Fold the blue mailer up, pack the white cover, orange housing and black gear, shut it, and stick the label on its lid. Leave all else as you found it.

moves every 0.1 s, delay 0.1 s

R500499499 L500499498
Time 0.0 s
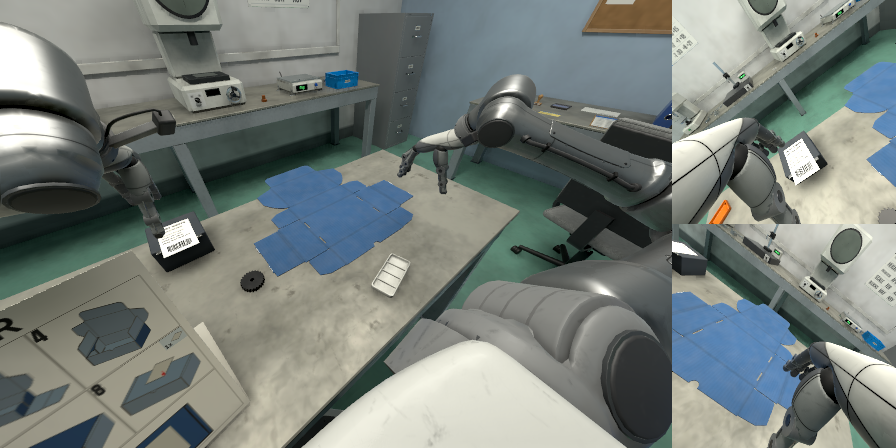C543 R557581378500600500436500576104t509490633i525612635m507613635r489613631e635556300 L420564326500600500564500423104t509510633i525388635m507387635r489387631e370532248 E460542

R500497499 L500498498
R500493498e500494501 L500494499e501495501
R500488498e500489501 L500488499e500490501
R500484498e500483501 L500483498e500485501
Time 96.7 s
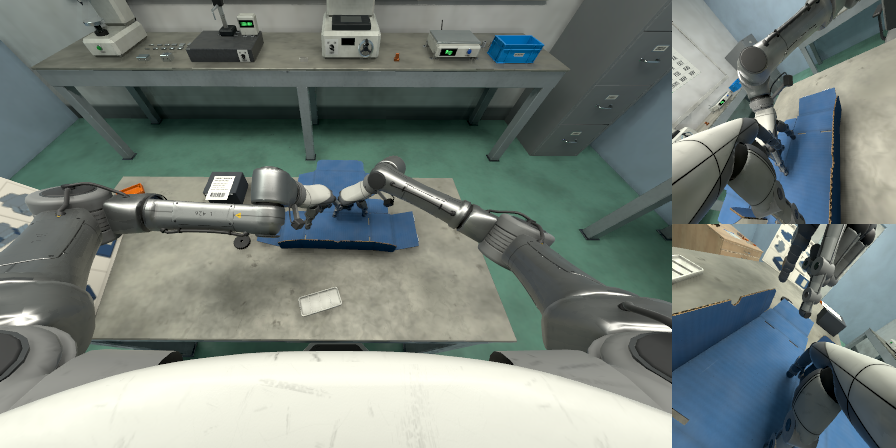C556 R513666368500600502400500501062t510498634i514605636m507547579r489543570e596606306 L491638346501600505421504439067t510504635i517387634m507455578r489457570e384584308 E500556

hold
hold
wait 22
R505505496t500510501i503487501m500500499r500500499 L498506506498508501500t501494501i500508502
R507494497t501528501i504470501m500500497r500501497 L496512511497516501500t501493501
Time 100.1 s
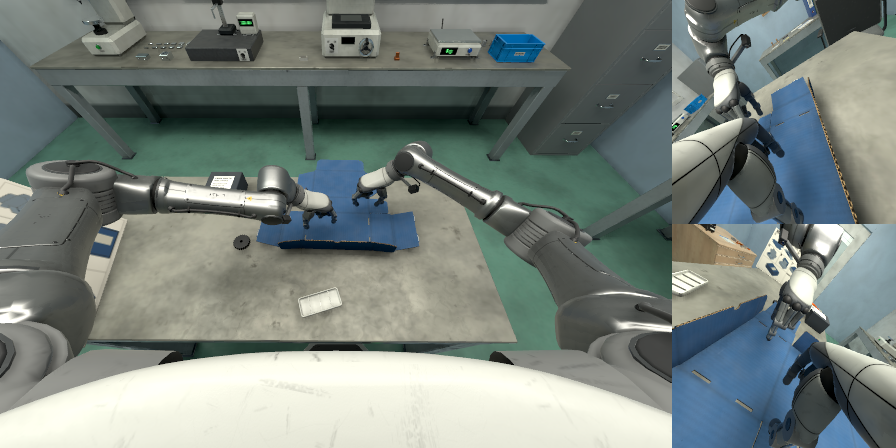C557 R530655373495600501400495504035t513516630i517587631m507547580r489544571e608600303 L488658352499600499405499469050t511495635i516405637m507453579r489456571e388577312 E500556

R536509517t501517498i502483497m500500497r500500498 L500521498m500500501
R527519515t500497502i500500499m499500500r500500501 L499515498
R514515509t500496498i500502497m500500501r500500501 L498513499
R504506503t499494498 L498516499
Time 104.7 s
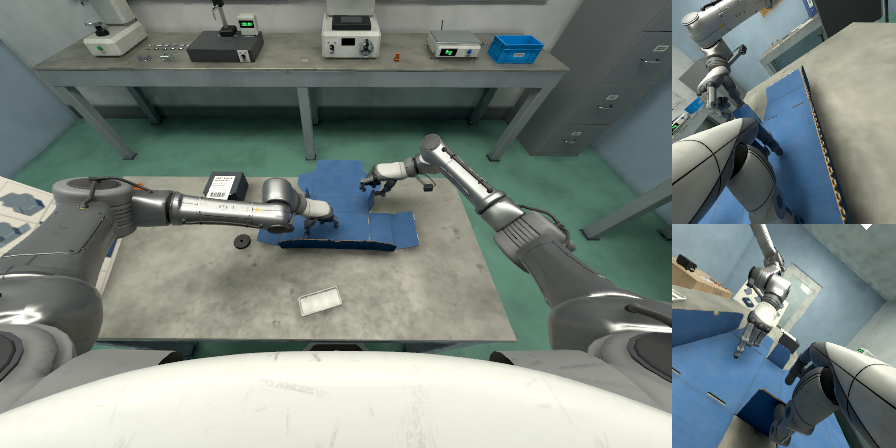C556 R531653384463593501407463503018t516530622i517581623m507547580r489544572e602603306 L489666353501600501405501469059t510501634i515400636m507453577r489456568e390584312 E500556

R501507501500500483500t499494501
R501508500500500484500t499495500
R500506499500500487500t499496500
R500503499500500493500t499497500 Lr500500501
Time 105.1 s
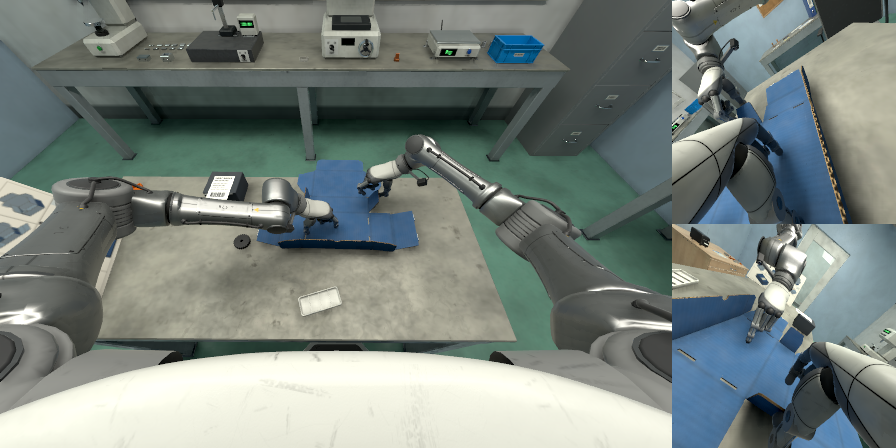C556 R533657384486599501401486504026t515522622i517581623m507547580r489544572e603599309 L489666353502600501405502469059t510502633i515400636m507453578r489456569e390584312 E500556

hold
Rt500499500
R500501501
Rt501503499i500497500
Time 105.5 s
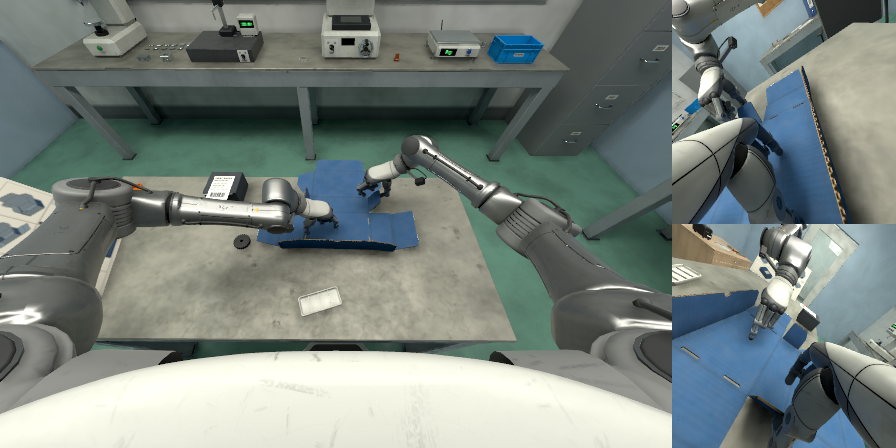C556 R533657383490599501401490504028t515519623i517581623m507547580r489544572e603598310 L489666353502600501405502469059t510502633i515400636m507453578r489456570e390584312 E500556

Rt501504500i500496501
Rt500499500i500496501
Ri500495500
Ri501494500
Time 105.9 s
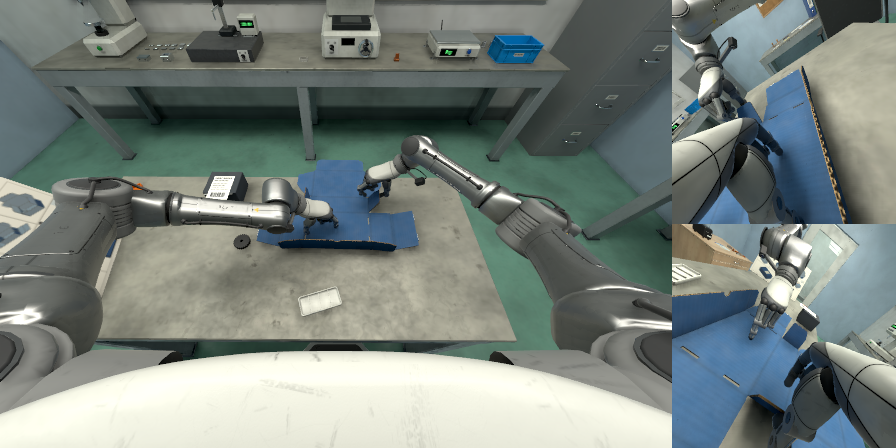C556 R533657384490599501401490504025t515520622i517577624m507547580r489544572e602598310 L489666353502600501405502469059t510502633i515400636m507453578r489456570e390584312 E500556

Ri501494500
Ri501495500
Ri500495500
Ri500495500
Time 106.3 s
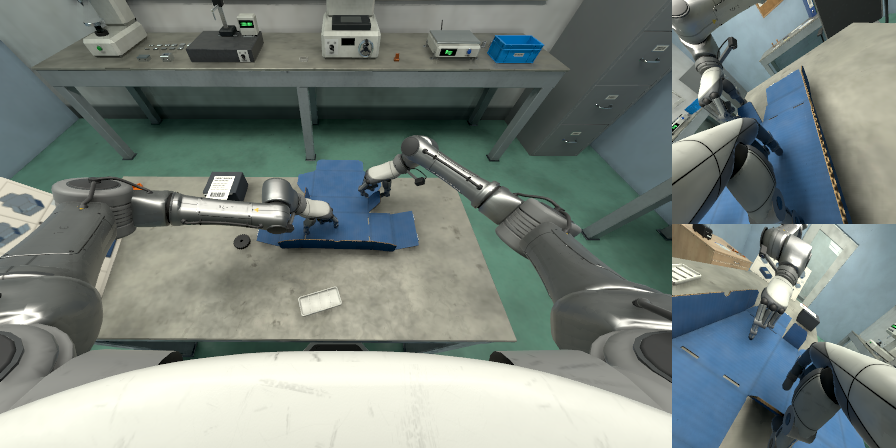C556 R533657384490599501401490504024t514518623i518570624m507547580r489544572e602598310 L489666353502600501405502469059t510502633i515400636m507453578r489456570e390584312 E500556

Ri500495500
Ri501494500
Ri501494500
Ri501494500
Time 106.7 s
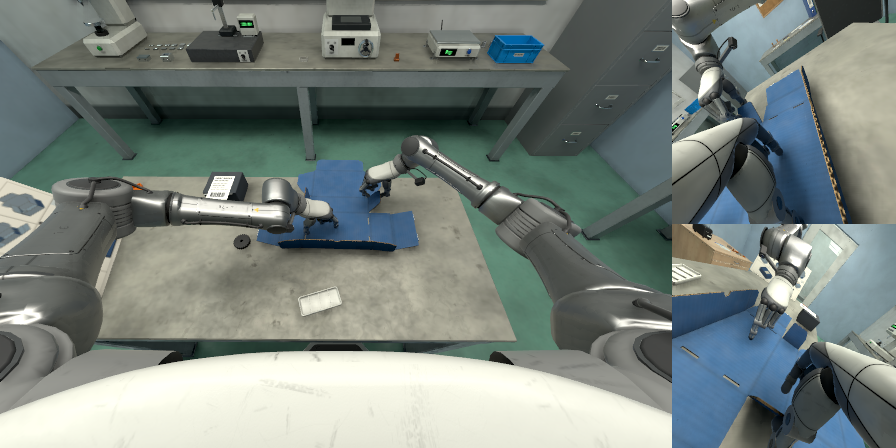C556 R533657384490599501401490504021t514518622i519564624m507547580r489544572e602598310 L489666353502600501405502469059t510502633i515400636m507453578r489456570e390584312 E500556

Ri500494500
Ri500494500
Rt500505499i500497498m500500499
Rt501515497i502490493m500500497r500500497
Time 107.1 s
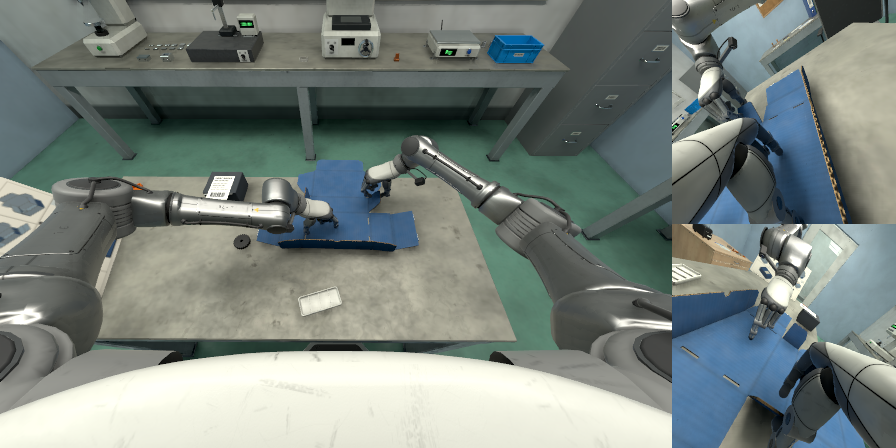C556 R533657384490599501401490504017t514518622i519557624m507547580r489544572e602598310 L489666353502600501405502469059t510502633i515400636m507453578r489456570e390584312 E500556

Rt502525493i504482486m500500496
Rt502530490i505478482r500500497
Rt501521493i503486489m500500497r500500497
Rt502527491i504480486m500500497r500500497
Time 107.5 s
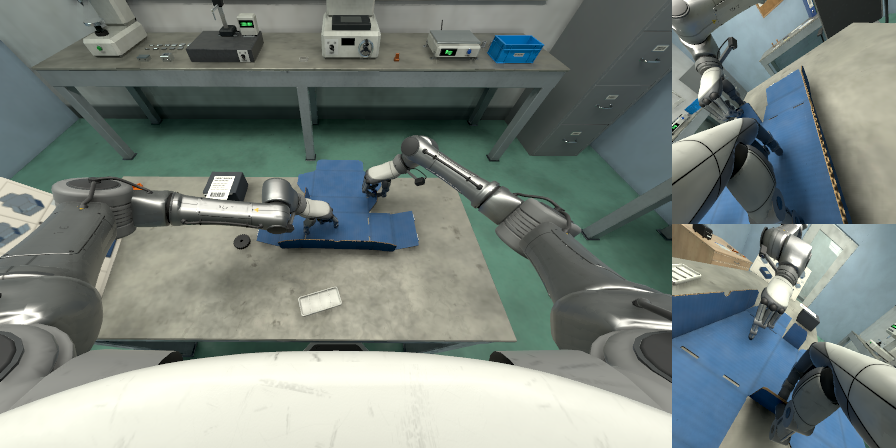C556 R533657384490599501401490504000t517532620i522548617m507547576r489544568e602598310 L489666353502600501405502469059t510502633i515400636m507453578r489456570e390584312 E500556

Rt502526491m500500497r500500497
Rt502527490i505479485m500500497r500500497
Rt502527489i505479483m500500497r500501497
Rt502527488m500500497r500501497
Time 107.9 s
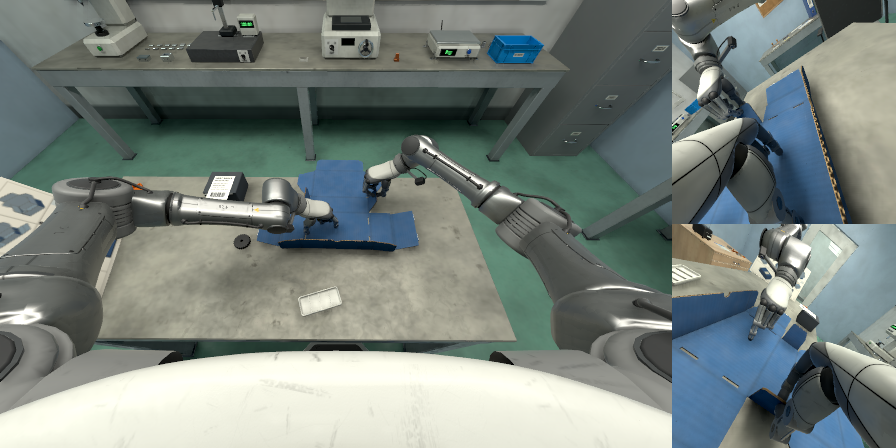C556 R533657384489599501401489504000t517533621i521547619m507547573r489544565e603598310 L489666353501600501405502469059t510502633i515400636m507453578r489456570e390584312 E500556

Rt502528488i505479482m500500497r500501497
Rt502528488m500500497r500501498
Rt502528488m500501498
Rt502528488m500501498r500502499
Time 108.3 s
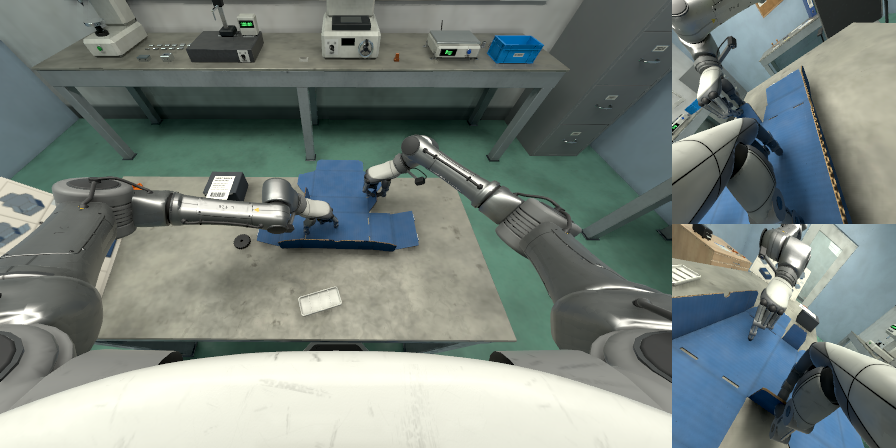C556 R533657384489599501401489504000t517533622i521547619m507547569r489545561e603598310 L489666353501600501405502469059t510502633i515400636m507453578r489456570e390584312 E500556

Rt502528488
R500501498t502528488
R497498492t502528488
R495496485t502527487
R495497482t502527487
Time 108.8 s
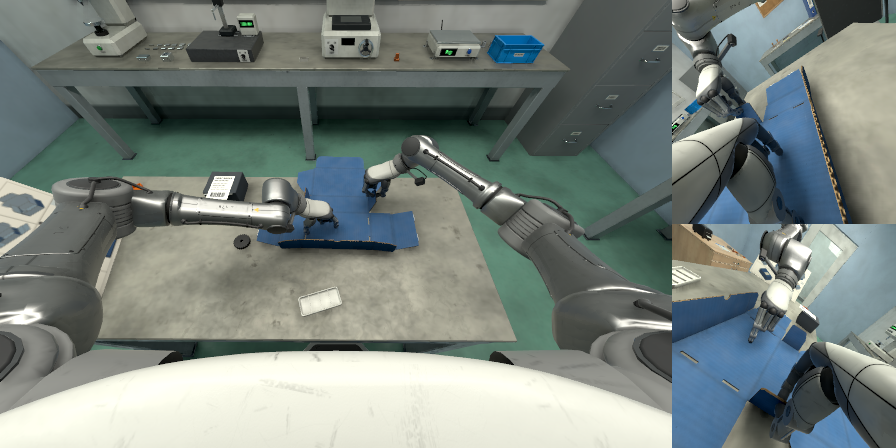C556 R532655382489599501401489504000t517533622i521547620m507548568r489547560e604598309 L489666353502600501405502469059t510502633i515400636m507453578r489456570e390584312 E500556

R496499480t502527488
R497501479t502526488i505478480
R498503479t502526488
R497506479t502526488
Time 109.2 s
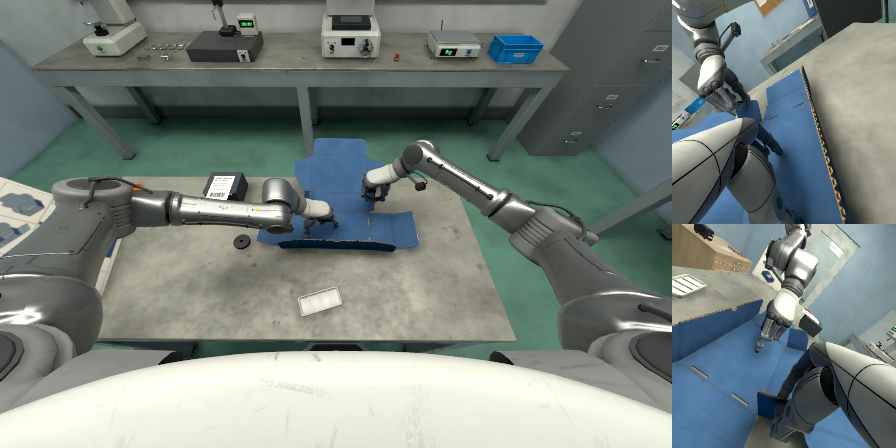C556 R530653374490599502401490504000t517534621i521547620m507548568r489547560e608599305 L489666353502600501405502469059t510502633i515400636m507453578r489456570e390584312 E500556

R497508479t502526489e508503491
R497511480t502526489
R498513482t502526489
R498515483t502526489
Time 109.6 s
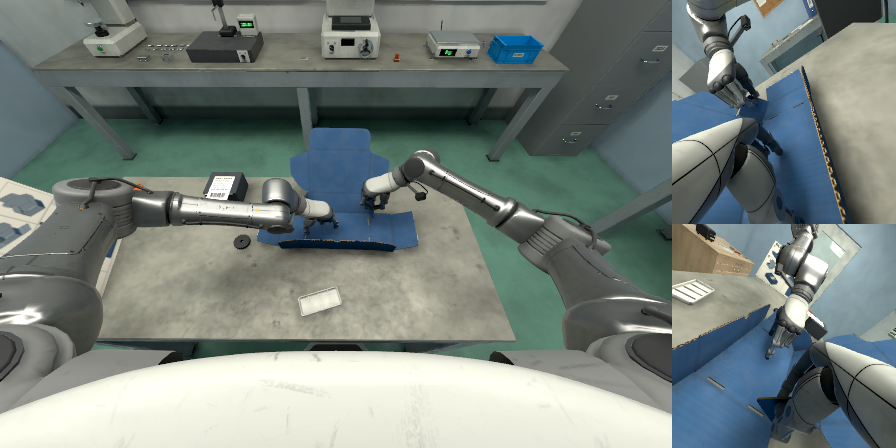C556 R529655367490599502401490504000t517533621i521547620m507548568r489547560e612600301 L488666353501600501405502469059t510502633i515400636m507453578r489456570e390584312 E500556

R498516485t502526489
R497516488499502500500t502527489 Lt500499501
R497514492501507499500t502527489
R495511496503512497500t502526489
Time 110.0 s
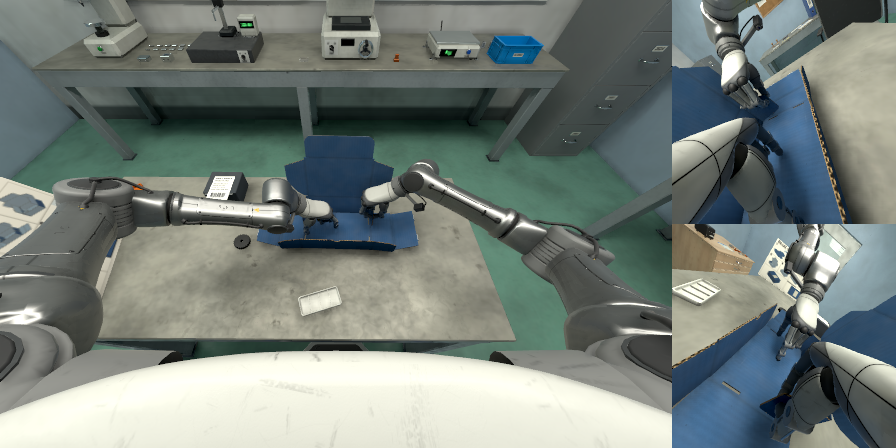C556 R529660361491600502401491507000t517533621i521547620m507548567r489547560e614603297 L489666354501600501405502469059t510502634i515400636m507453578r489456570e390584313 E500556

R494508499504516496500t502526489
R493506501504518497500t502526489
R494505502504518498500t502526490
R494505503505518499500t502526490
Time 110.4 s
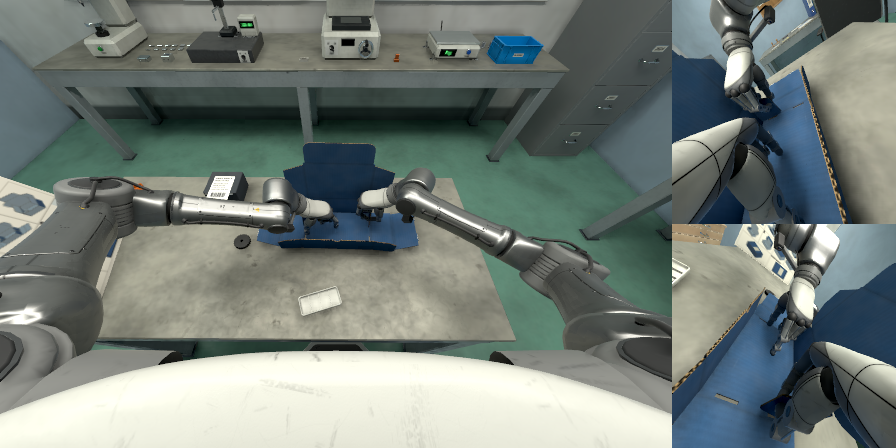C556 R527661361498599510405495529000t517533621i521547620m507548567r489547560e614609291 L489666354501600501405501469059t510502634i515400636m507453578r489456570e390584313 E500556

R494505503506518501500t502526489
R494505504507518502500t502526489i506478479
R494505505508517503500t502526489 Lt500499500
R494505506508518503500t502526489
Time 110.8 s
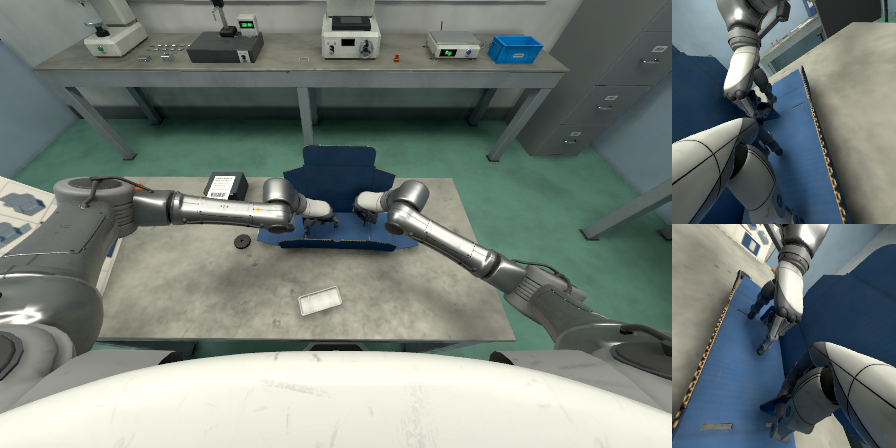C556 R524661363500598519415490552000t517533621i521547620m507548567r489547560e609620283 L489666354501600501405501469059t510501634i515400636m507453578r489456570e390584313 E500556

R496507505506515503500t502526490 Lr500500499
R499510503t502526490
R501513502t502526490 L497508499
R502517502500501500500t502526490 L498487499
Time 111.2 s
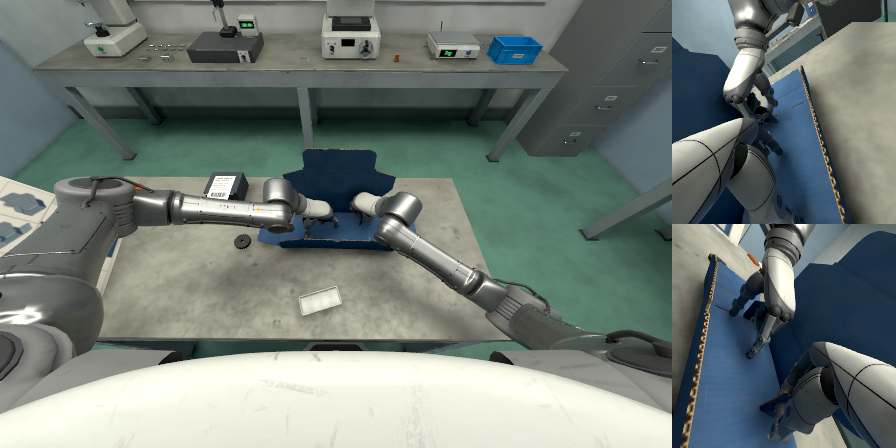C556 R522662364501597526425484564000t517533621i521547620m507549567r489547560e601629275 L489666354501600501405501469059t510500634i515398636m507453578r489456569e391584313 E500556

R503518501t502527489i505479482 L499464499
Rt503528490i505480483 L501448500t500502500i501499500m500500502r500500502
R504517500t503528491i505480484 L496450497499501501500
Rt503528491 L485459491499503501500
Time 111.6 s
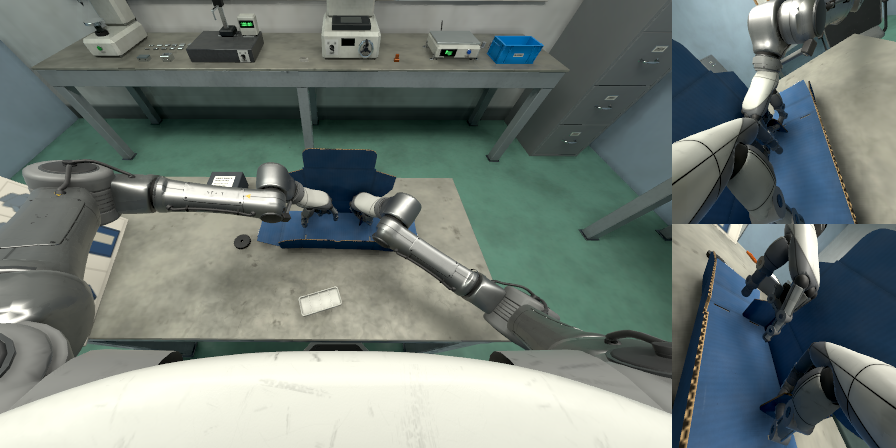C556 R522662364502597526426484565000t517532620i522546618m507549565r489547560e600630274 L488651353500600500405500469060t510501634i516397636m507453579r489456570e387575314 E500556

Rt503528490 L472472484499504501500e475465489
Rt503528490 L461486478499505502500e470469481
Rt503528490 L456494475499506502500e469471476
Rt503528490 L455496473499506502500
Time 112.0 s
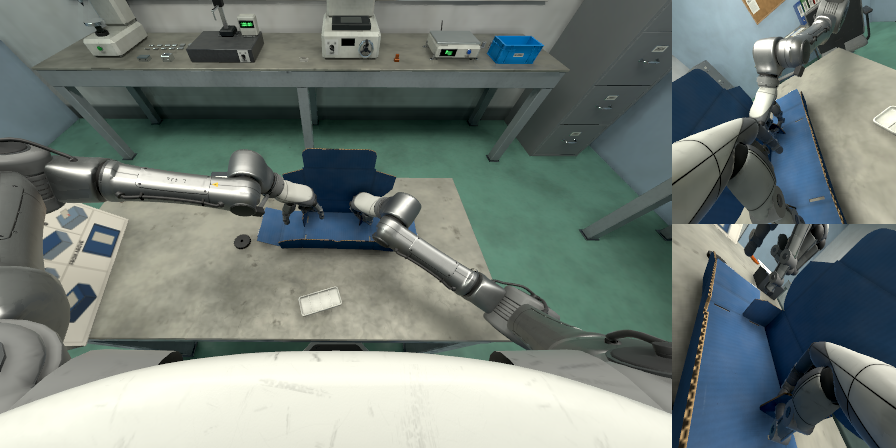C556 R522662364502597526426484565000t517532620i522546619m507549565r489547560e600630274 L474641345498600500403498475061t510502634i517396636m507453580r489456571e377561309 E500556

Rt503528490 L456496473499506503500
Rt503528490 L456497473499506503500
Rt503528490 L456496474498506502500
Rt503528490 L456496474498506502500
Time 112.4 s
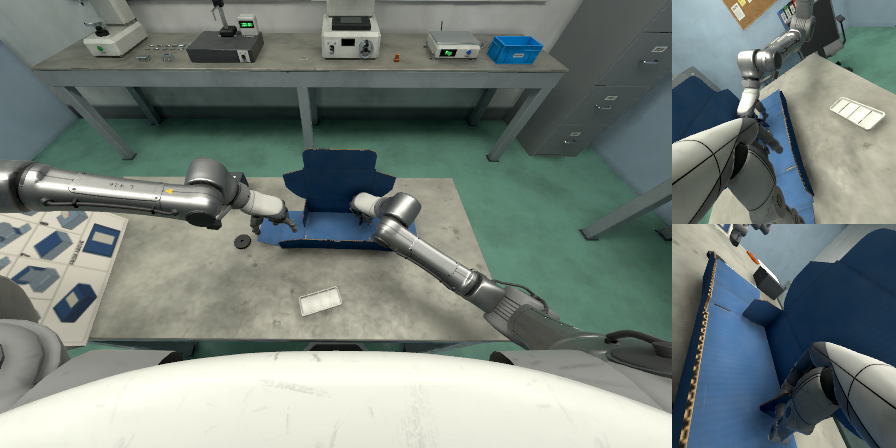C556 R522662364502597526426484565000t517532620i522546619m507549565r489547560e600630274 L455639333495600501401495484061t510502634i517396636m507453580r489456571e364551296 E500556

Rt503528490 L464497478499505503500
Rt503528490 L482498489
Rt503528490
Rt503528490 L501500501
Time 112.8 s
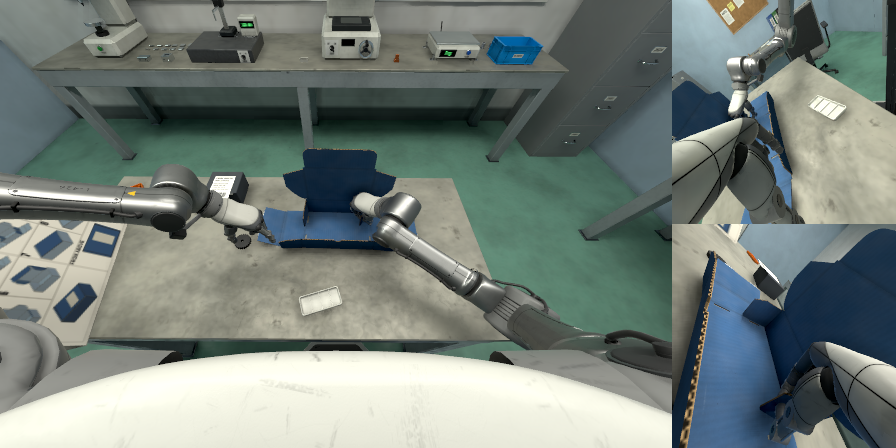C556 R522662365502597526426484565000t517532620i521546619m507549565r489547560e600630275 L443638327493600501401493489061t510502634i517396636m507453580r489456571e358542286 E500556

Rt503528490
Rt503528490 L501500500t500498500i500497499m500500501
Rt503528490 Lt504476503i501488496m499499516r500501505
Rt503528490 Lt510442499i506466485m497474547r499494533
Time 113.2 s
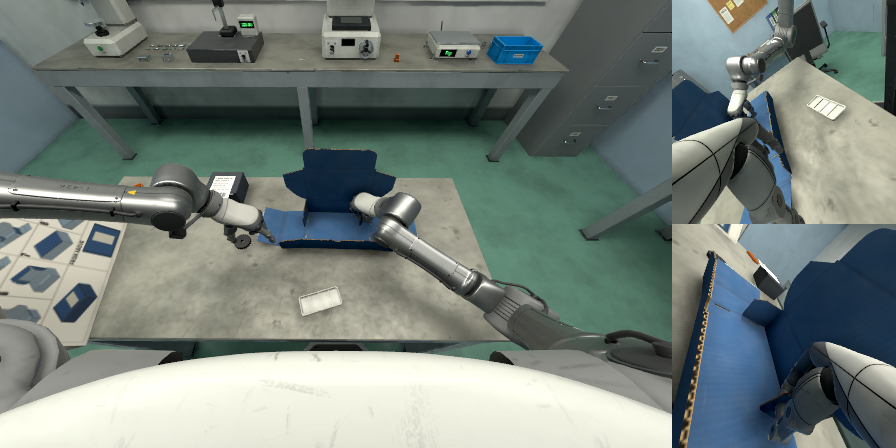C556 R522662364502597526426484565000t517532620i521546619m507549565r489547560e600630274 L442638326493600500401493489061t510501634i517395635m507453581r489456571e358542286 E500556

Rt503528490 Lt515416482i510457475m497418550r495452558
Rt503528490 Lt516419467i510468478m499386512r494403540
Rt503528490 Lt511449471i506485487m501409482r496400504
Rt503528490 Li503493493r494438480
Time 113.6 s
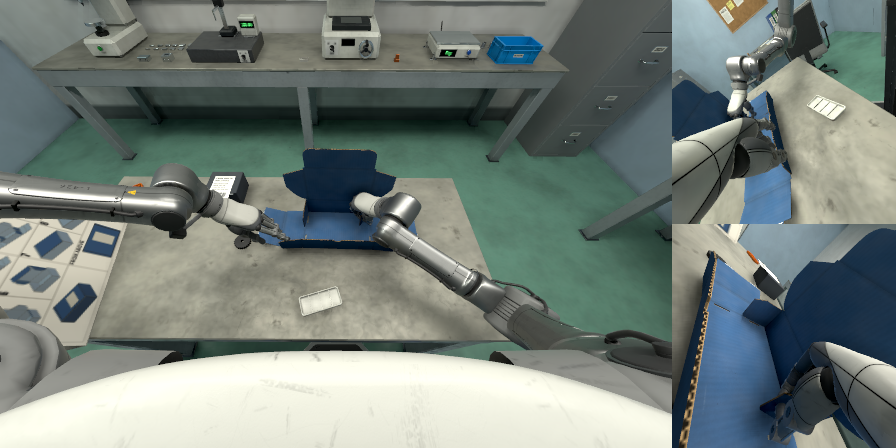C556 R522662364502597526426484565000t517532620i521546619m507549565r489547560e600630274 L442638326492600500401493489041t526412616i527352612m504357628r485388631e358542286 E500556

Rt503528490 Lt503490490i501494494m500489490r498479486
Rt503528490 Lm500497497r498491492
Rt503528490 L495505499499503502500r499494494
Rt503528490 L481515494499508505500r499495495
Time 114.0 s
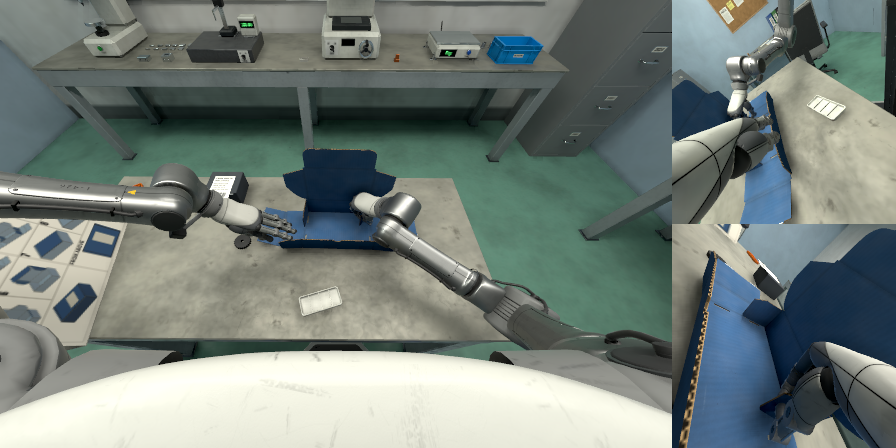C556 R522662364502597526426484565000t517532620i521546619m507549565r489547560e600630274 L442638326492600500401492490040t530396602i529345605m505334610r482347609e358542286 E500556

Rt503528490 L475525491499510507500
Rt503528490 L478533491499508506500
Rt503528490 L487539495499505504500
Rt503528490 L495542498e506522511
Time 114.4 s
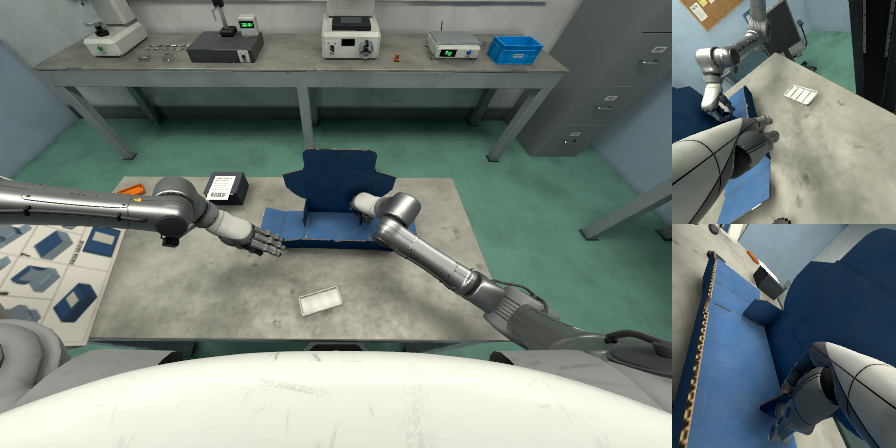C556 R522662364502597526426484565000t517532620i521546619m507549565r489547560e600630275 L432650323484599500401484502040t530395601i529345605m505334610r481343605e358544286 E500556

Rt503528490 L501536507500501501500
Rt503528490 L503520521
Rt503528490 L504507532
Rt503528490 L505504536r500501501
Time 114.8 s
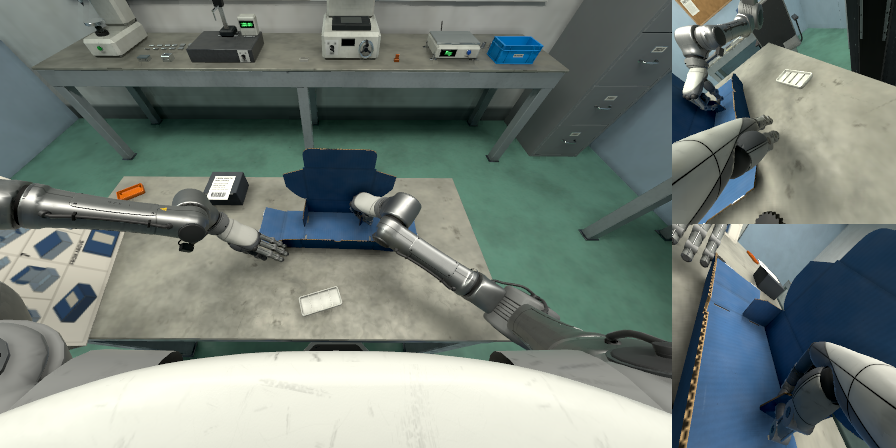C556 R522662364502597526426484565000t517532620i521546619m507549565r489547560e600630274 L432662328483599500401483503040t530395601i529345605m505334610r481343605e361552292 E500556

Rt503528490 L508506536
Rt503528490 L513506535
Rt503528490 L518506531
Rt503528490 L523504527r497499498
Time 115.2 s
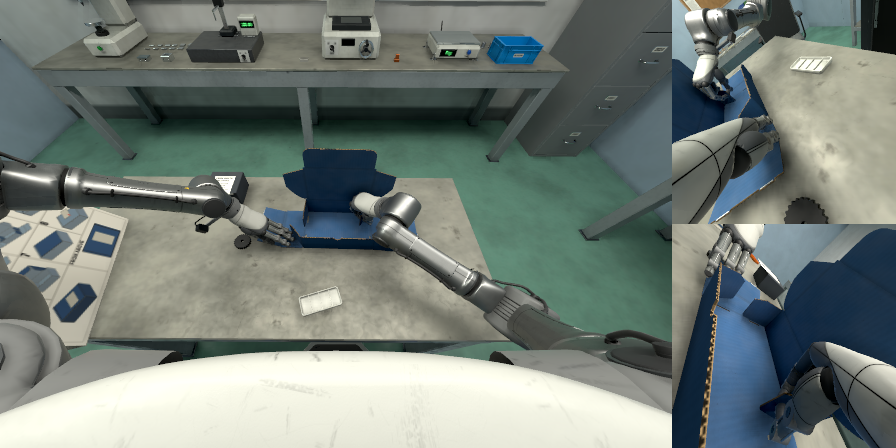C556 R522662364502597526426484565000t517532620i521546619m507549565r489547560e600630274 L436665343483599500401483504040t530395601i529345605m505334610r482345607e368556301 E500556

Rt503528490 L527503521
Rt503528490 L532501515r499499498e520505519
Rt503528490 L535500508r501500500e520504518
Rt503528490 L538500501r499494494e518506515
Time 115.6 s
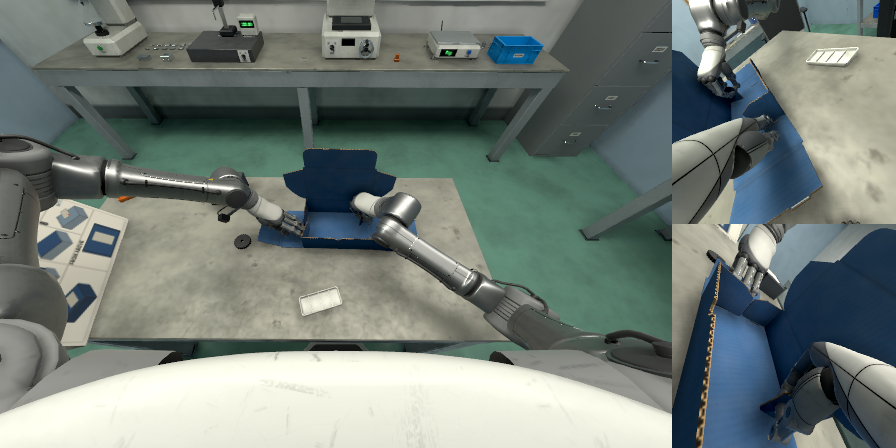C556 R522662364502597526426484565000t517532620i521546619m507549565r489547560e600630274 L447666351483599500401483503039t530395601i529345605m505335611r483351613e377559309 E500556

Rt503528490 L536500492r498492492e514506511
Rt503528490 L530500481r499491491
Rt503528490 L521499479i501499499r500491491
Rt503528490 L508500487
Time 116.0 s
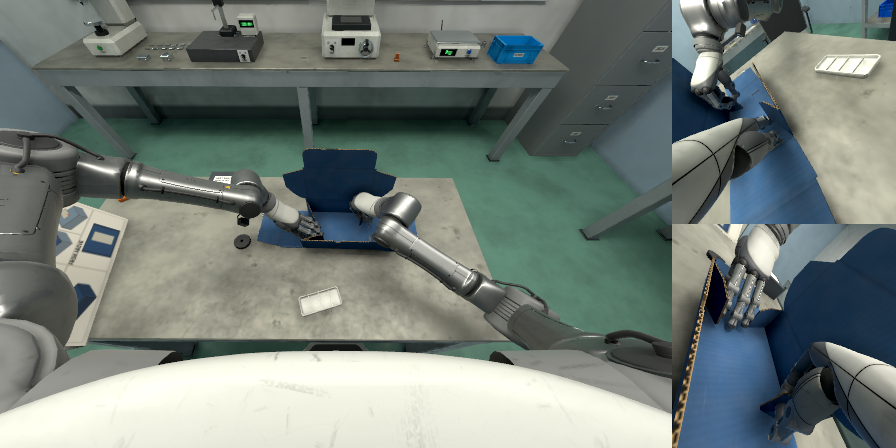C556 R522662364502597526426484565000t517532620i522546619m507549565r489547560e600630274 L460666346483599500402483503039t530395601i528345605m505335610r481344605e382561314 E500556

Rt503528490 L501494501i502499498r501500500
Rt503528490 L498481515i502499498r500501501
Rt503528490 L497466519r500501501
Rt503528490 L498454511i501500500
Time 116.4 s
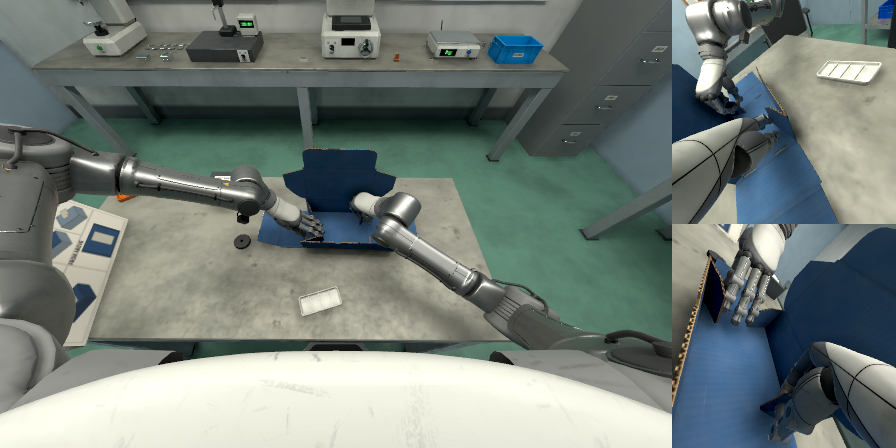C556 R522662364502597526426484565000t517532620i521546619m507549565r489547560e600629274 L460660348483599500401483503040t530395601i529344603m505335610r481343605e382559314 E500556

Rt503528490 L498457494i500501501e490469494
Rt503528490 L498474471i499501501
Rt503528490 L497490454
Rt503528490 L496498447
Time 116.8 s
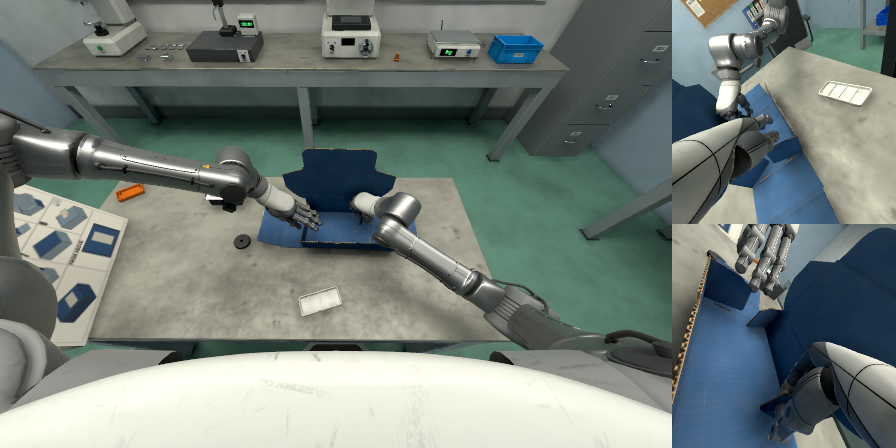C556 R522662364502597526426484565000t517532620i521546619m507549565r489547560e600629274 L459645341483599501401483503040t530395601i529345604m505335610r481343605e377548311 E500556

Rt503528490 L497509453
Rt503528490 L499528467
Rt503528490i505480483 L501533484
Rt503528490 L502520502
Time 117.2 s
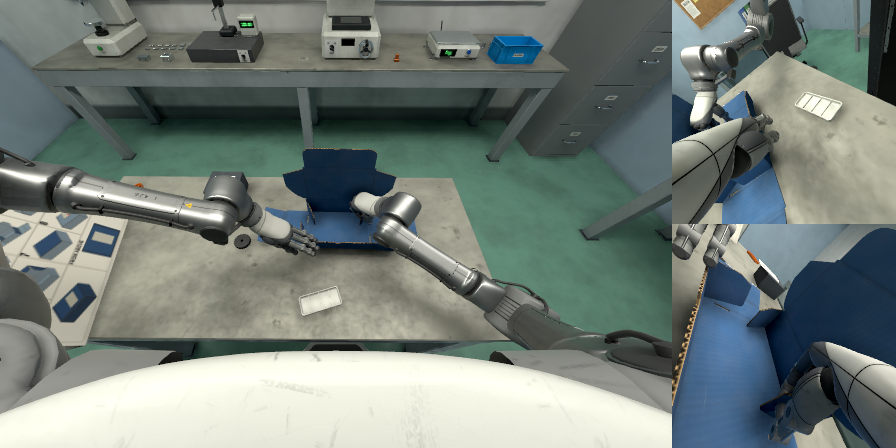C556 R522662365502597526425484565000t517532620i521546619m507549565r489547560e600629275 L457652324483599500401483503040t530395601i529345604m505335610r482342603e370554303 E500556

Rt503528490 L500508513r497503504
Rt503528490 L501504515r496504505
Rt503528490 L501504511r495505507
Rt503528490 L501504507r495506508
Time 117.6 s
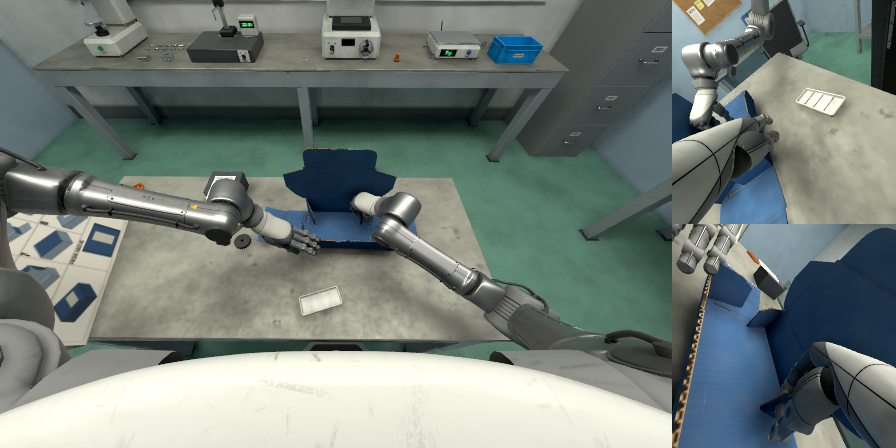C556 R522662365502597526426484565000t517532620i521546619m507549565r489547560e600629275 L458654328487599501401487504040t530395601i529345604m505335610r485337596e370556303 E500556

Rt503528490 L500504501r494508510
Rt503528490 L500504493r494510512
R502514500t503528490 L491501488499498505500r495511513
R502510500t503528490 L472494488500494505500r497511512
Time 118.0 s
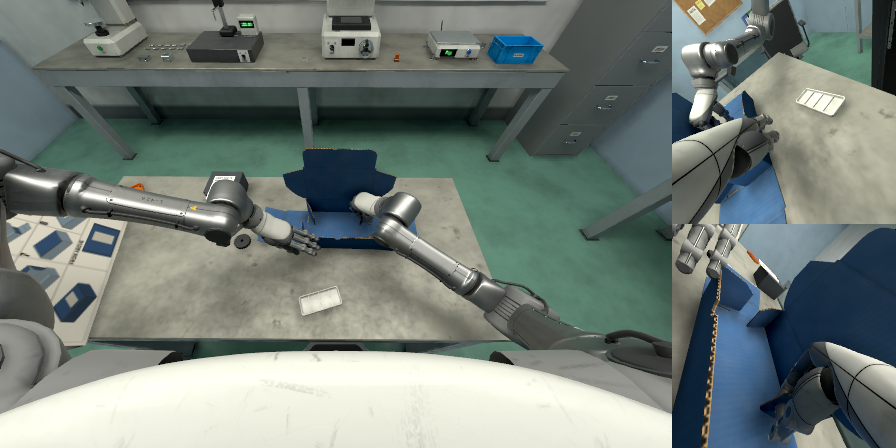C556 R522662365502597526426484565000t517532620i521546619m507549565r489547560e600629275 L457655326486599501401486503040t530395601i529345604m505335610r479343604e370557303 E500556

R501505501t503528490 L458489494500493502500r501500501
R501500502t503528490 L455492506500496500500r503497497e482471477
R500498502t503528489e500498500 L457498519500499499500r503495495e493471490
Rt502527488i505479481e499501499 L460502529499501498500e501478501
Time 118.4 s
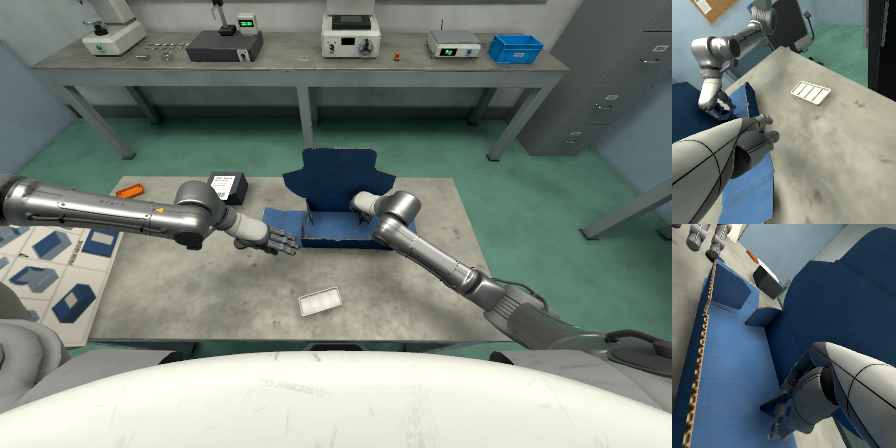C556 R522662364502597525426485565000t517533621i521547620m507549567r489547560e600629274 L442652324484599500401484496040t530395601i529345604m505335610r479346608e361549291 E500556

R501501499t502527488 L461505533499502498500
R502504498t502527488 L462505534500502498500
R502507498t502527488 L462505534500502498500
R502510498t502527488 L462506534499502498500
